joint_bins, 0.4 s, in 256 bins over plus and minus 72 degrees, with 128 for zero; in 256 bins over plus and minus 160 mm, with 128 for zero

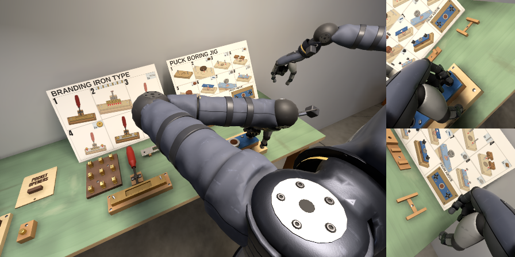R joints 84 74 -83 106 85 -55 8, 539 -332 1028, -1 0 -100, 90 43 -1, 24, tips 15 20 124, 15 74 125, 6 44 74, -10 40 66, -22 39 59. L joints 88 13 -103 129 43 -87 101, 366 -54 963, 0 0 -100, -94 34 0, 29, tips 15 -17 124, 17 -79 126, 6 -43 74, -10 -41 66, -21 -39 60. Torso joints 725. Base. Camera 45 340 1454, 68 -30 -67, -48 -88 -9

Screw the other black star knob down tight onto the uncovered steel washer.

128 128 128 127 128 128 127 64 128 128 128 128 128 128 128 128 128 128 128 128 128 128 128 130 135 126 129 128 135 124 66 128 128 128 127 129 128 128 128 128 128 128 128 128 128 128 128 128 128 128
